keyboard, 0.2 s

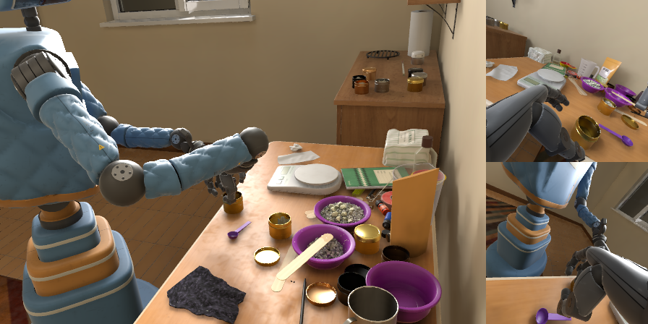R -104 558 949, -12 99 -1, -56 -6 82, 12, tips 17 26 107, 26 67 109, 6 44 75, -13 40 66. L -104 601 1134, 21 55 -81, -97 0 -25, 81, tips 17 2 124, 28 -96 124, 6 -95 125, -13 -40 67. Camera 667, -4 43 90, 100 9 0

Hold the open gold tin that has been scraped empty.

L> d1 s2
